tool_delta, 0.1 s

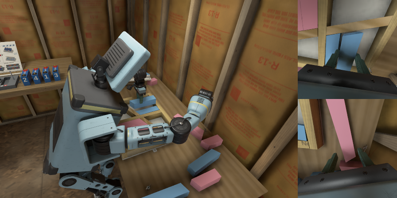R 343 743 779, 0 100 0, 74 0 67, 63. L -40 726 978, 0 100 0, -41 0 91, 49. Base. Camera 843, 2 59 81, 100 -4 0

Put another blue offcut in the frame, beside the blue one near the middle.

R500500507500500500500 L500500504500500500498 B500500500
